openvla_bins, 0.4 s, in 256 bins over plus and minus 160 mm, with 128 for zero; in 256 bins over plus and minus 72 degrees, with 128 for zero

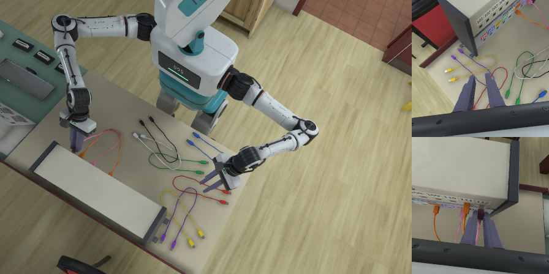R -534 41 1127, -35 70 62, -87 -49 7, 14. L -3 194 1084, -57 49 66, -40 -87 30, 24. Base. Camera 2099, 13 -37 -92

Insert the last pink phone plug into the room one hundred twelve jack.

126 131 126 128 128 128 0 128 128 128 128 128 128 48 128 128 128
